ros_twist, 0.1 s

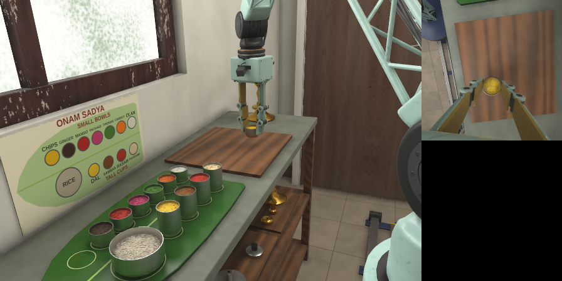R 548 -616 88, 0 0 -100, 96 -26 0, 50. Base. Camera 147 457 456, 44 -83 -34, -89 -45 -5

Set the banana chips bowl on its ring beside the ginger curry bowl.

twist: {linear: {x: 0.022, y: 0.123, z: 0.108}, angular: {x: 0.00, y: 0.00, z: 0.00}}
gripper: {position: 0.043}
cmd_vel: {linear: {x: 0.000, y: 0.000}, angular: {z: 0.00}}
